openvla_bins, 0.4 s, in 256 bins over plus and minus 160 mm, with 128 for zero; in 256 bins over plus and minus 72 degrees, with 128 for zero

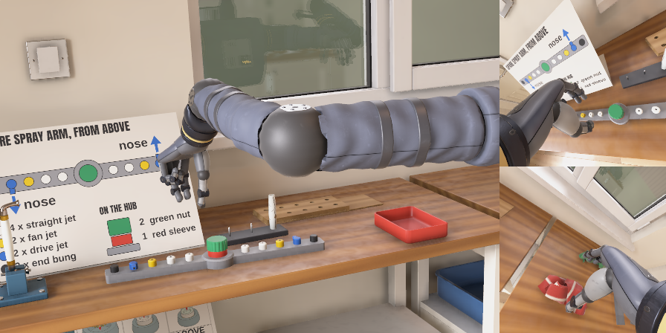R 674 -149 1514, 6 97 24, -18 -23 96, 96, tips 15 -12 123, 21 106 124, 4 106 125, -13 107 122, -28 104 102. L -109 57 1317, 6 97 24, 62 15 -77, 47, tips 15 -16 124, 24 -78 125, 6 -78 126, -10 -40 66, -21 -39 60. Base. Camera 1314, -6 -97 -24

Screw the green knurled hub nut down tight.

128 128 128 128 128 128 255 128 128 128 128 128 128 128 128 128 128 128 128 128 128 128 120 135 123 128 128 128 125 128 128 128 128 128 128 128 128 128 128 128 128 128 128 128 128 128 128
